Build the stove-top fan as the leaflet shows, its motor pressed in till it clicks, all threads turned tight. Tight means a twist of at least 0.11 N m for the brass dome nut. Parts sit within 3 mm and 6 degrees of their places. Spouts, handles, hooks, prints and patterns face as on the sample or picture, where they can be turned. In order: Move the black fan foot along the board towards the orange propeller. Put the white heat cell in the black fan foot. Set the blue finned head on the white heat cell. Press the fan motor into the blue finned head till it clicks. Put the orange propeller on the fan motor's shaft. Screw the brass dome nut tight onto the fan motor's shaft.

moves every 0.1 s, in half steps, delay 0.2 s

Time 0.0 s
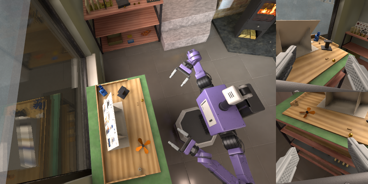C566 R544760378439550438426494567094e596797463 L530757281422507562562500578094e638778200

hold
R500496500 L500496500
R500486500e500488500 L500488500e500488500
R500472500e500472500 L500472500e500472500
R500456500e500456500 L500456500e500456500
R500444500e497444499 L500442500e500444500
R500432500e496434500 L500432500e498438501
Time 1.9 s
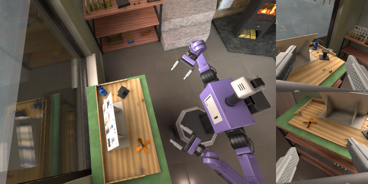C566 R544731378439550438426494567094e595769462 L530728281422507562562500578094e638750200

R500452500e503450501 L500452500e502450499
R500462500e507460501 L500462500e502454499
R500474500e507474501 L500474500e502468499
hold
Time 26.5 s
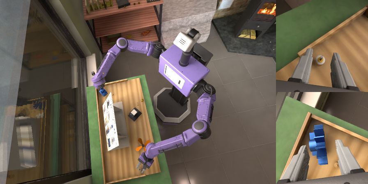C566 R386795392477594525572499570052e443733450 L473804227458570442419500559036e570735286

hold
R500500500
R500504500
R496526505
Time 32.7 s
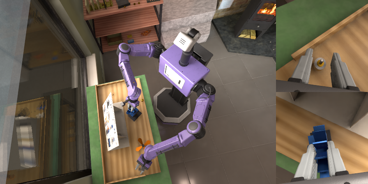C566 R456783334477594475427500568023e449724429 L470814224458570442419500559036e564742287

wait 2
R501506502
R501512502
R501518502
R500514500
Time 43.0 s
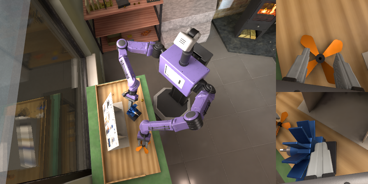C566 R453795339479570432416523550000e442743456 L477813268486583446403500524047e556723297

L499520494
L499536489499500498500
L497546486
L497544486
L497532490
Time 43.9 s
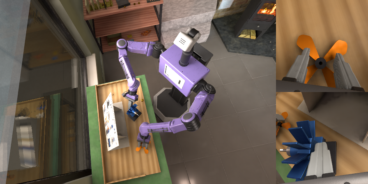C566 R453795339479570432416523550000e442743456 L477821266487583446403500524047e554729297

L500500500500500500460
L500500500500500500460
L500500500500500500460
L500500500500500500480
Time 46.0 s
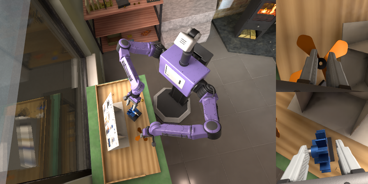C566 R457776335467586462426501567052e448722436 L478804287449586492414449500020e584730284

R493544492 L497468612571488556500
R494532494 L495472600565490553500
L489476587558490545500
L483484567542494534500
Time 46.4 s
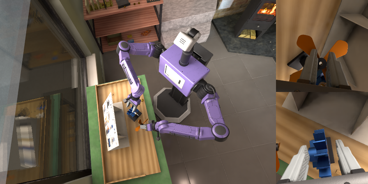C566 R456783334467587463426500568052e448724433 L477799305426565516433431472020e597740281

R500502500500500500460 L480490550529496523500
R500500500500500500460 L484494532
R500500500500500500460 L491498517508500507500
R500500500500500500477
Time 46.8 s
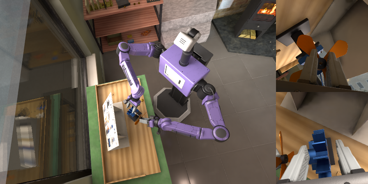C566 R455785333467587463426500568052e447725432 L475796315414544526449429452020e601750281

hold
hold
hold
hold
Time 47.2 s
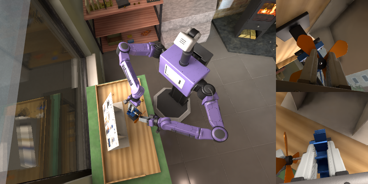C566 R456785333467587463426501568023e447725432 L474796318412539528452429448020e600753281

L497498502499498498500
L495498503496498498500
L492498507
L492498507
L491498508
L491498508
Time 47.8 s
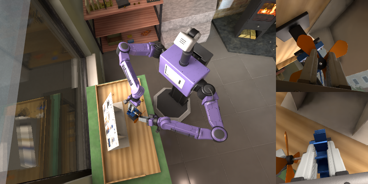C566 R456785333467587463426501568023e447725432 L473796319413540527452429449020e599753281

L490500506
L490500506
L494502506
L497502506
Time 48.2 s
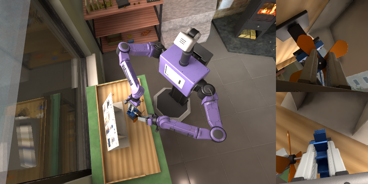C566 R456785333467587463426501568023e447725432 L472795320413541526452429449020e598754280

L500500504
L501498506
L499496503
L498496501
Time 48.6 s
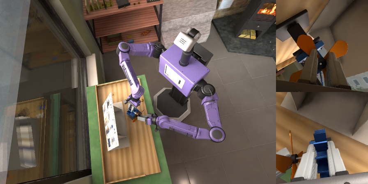C566 R456785333467587463426501568023e447725432 L471796320413541526452429449020e597755280

L497498502
L495500503
L494500506
L492500507
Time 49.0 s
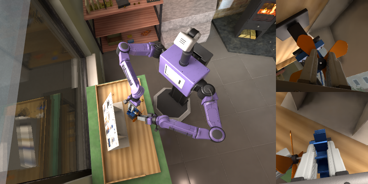C566 R456785333467587463426501568023e447726432 L471795321413541526451429449020e597755280

L492500509
L490500510
L490500510e491516500
L489500509e489520501
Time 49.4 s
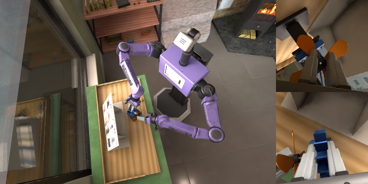C566 R456785333467587463426501568023e447725432 L470795322413541526452429449020e596756280

hold
hold
hold
hold
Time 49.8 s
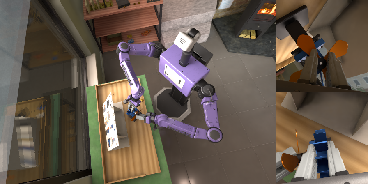C566 R456785333467587463426501568023e447725432 L468796323413541526451429449020e594758280

hold
R498500501500500500523 L499500503500500500516
hold
hold
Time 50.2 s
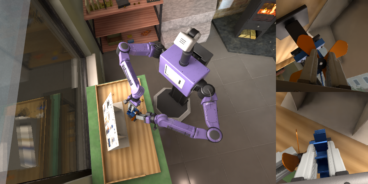C566 R456785333467587463426500568028e447725432 L468796323413541526452429449020e594759280

L500500500
R504488502
R507470505
R509452508 L509498495
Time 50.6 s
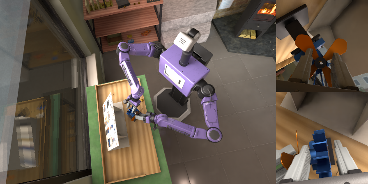C566 R455785333467587463426500568046e447726432 L468796323413541526452429449036e594759280

R511442512498496501500 L524494486
R508444518496482500500 L537478484499500498500
R502454529489460501500 L539452487498500492500
R491470542483436503504 L532422505493502483496
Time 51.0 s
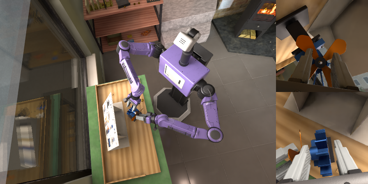C566 R457779335467587462426501567046e448723434 L470795322413541526452429449036e595758280

R480490557477418504500 L523392528491504475500
R476506562475416505500 L515382556486506464500
R476516555477426504500 L511388584481508451500
R482520545481438504500 L509428605477508439500
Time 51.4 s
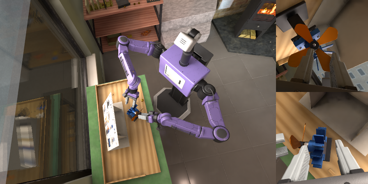C566 R456774341481582447408504539050e445727448 L475783322416548525446432451032e600749281

R484520537483446503500 L509486621472510431500
R484520537485448502500 L507546625473508428500
R484520537485450502500 L502590621472508431500
R484522537488452502500 L500616610474508434500
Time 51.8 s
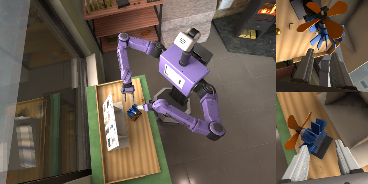C566 R453777348500576435400505505050e445737466 L476773338437574522425447461032e587733283

R485522534486452503500 L500630601475508436500
R488520532486452503500 L504636592477508439500
R488520532485450502500 L503640583477508444500
R490516527488456502500 L505634569480506449500
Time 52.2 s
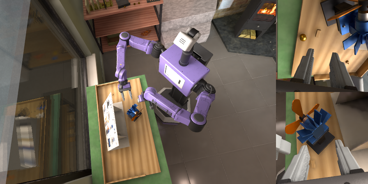C566 R450781354517571432402503479050e446744474 L476791355468594512408473471032e561724294

R494510517 L504618548483506459500
R498504508 L504588528488504470500
hold
L504522502
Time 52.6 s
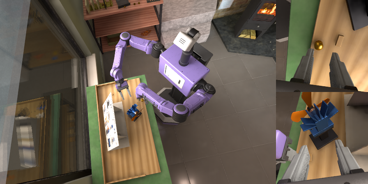C566 R448783358530567432409500459050e447747477 L476811366495600502403496476032e540728309

hold
hold
hold
hold
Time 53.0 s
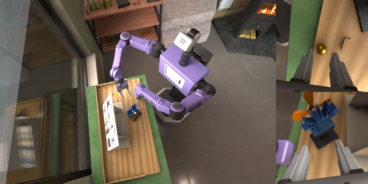C566 R449783358531567433409500458050e447747477 L477815366500600500403500476032e535731314

R502490499e500494500 L500490500e501486502
R502472499e500480500 L500472500e501470502
R502454499e500464500 L500454500e501454502
R500444500e500452500 L500444500e500446500
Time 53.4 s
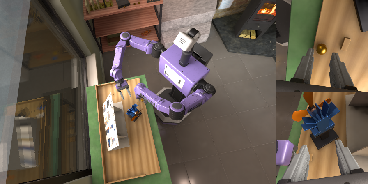C566 R449782358531567433409500458050e447747477 L477815366500600500403500476032e535731314

R500448500e500446500 L503446501e500444500
R500460500e500456500 L502460499e498456501
Re500472500
L500492500
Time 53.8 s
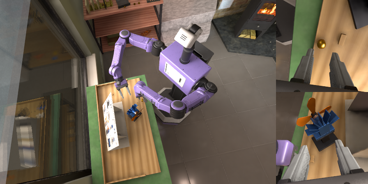C566 R449774358531567433409500458050e447741477 L477807366500600500403500476032e536724314

hold
hold
hold
L500498500500520500500
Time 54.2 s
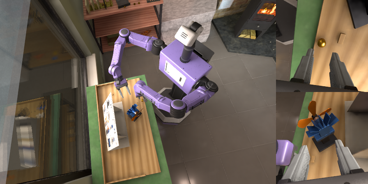C566 R449773358531567433409500458050e447738477 L477805366500600500403500476032e535720314

L500500500500540500514
L500502500500570500500
L502508499500590500500
L503514501500606500500
L503518501500612500500
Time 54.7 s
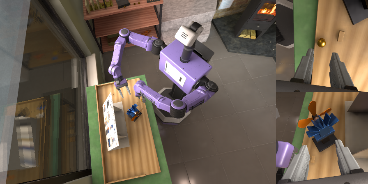C566 R449772358531567433409500458050e447737477 L477805366500600500400500493032e535720314

L503522501500614500500
L500526500500614500500
L500532500500614500500
L500538500500610500500
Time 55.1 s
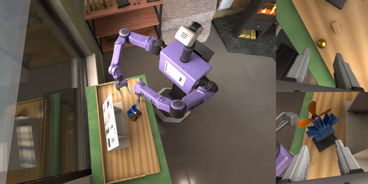C566 R449772358531567433409500458050e447737477 L477808366500600500412500548046e535721314

L500536500500600500500
L500530500500582500500
L500520500500556500500
hold
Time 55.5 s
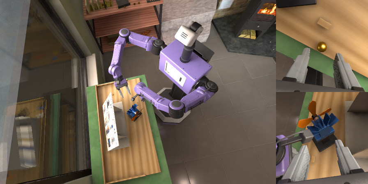C566 R449772358531567433409500458050e447737477 L477813366500600500454500589046e534724314

hold
hold
hold
hold
